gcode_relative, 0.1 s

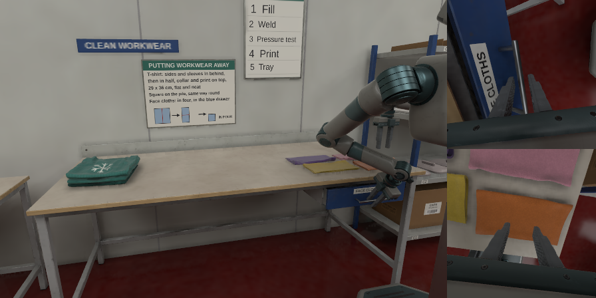R 548 -172 912, 0 0 -100, 1 -100 0, 50. L 387 -1 669, 56 0 -83, -83 0 -56, 29. Base. Camera -725 997 1285, 95 -19 -24, -20 -98 -2

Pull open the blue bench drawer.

T2 G91 G1 X0.0 Y0.0 Z0.0 A0.0 B0.0 C0.0 S22.2
